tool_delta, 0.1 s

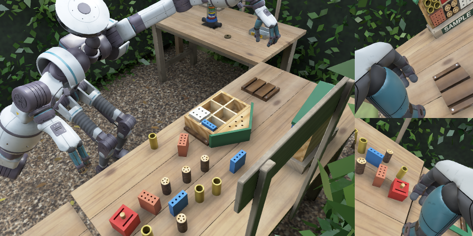R -387 698 577, 0 100 0, 67 0 -74, 51, tips 21 23 153, 30 94 155, 5 93 154. L 409 696 1321, 1 100 0, -68 0 73, 51, tips 21 -23 153, 30 -94 155, 6 -93 154. Camera 940, -5 68 73, 100 7 0

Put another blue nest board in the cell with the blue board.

R506507503500500500495t500505500i499496500m501498500 L500500500t500500500i500500500m500500500
